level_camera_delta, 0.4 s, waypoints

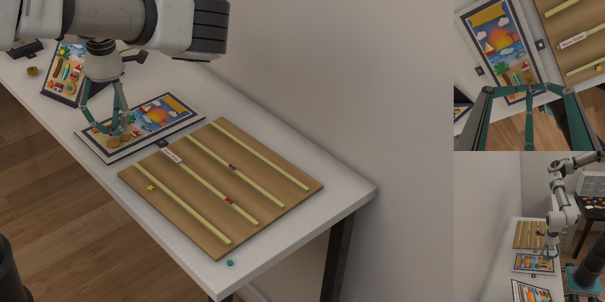R -252 876 1109, 0 100 0, -22 0 -97, 13, tips 0 -11 198, 12 8 199, -11 6 199. Base. Camera 925, 0 65 76, 100 0 0

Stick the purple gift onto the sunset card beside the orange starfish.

R468506513501483500487t500510496i485491494m514491494 B500500500
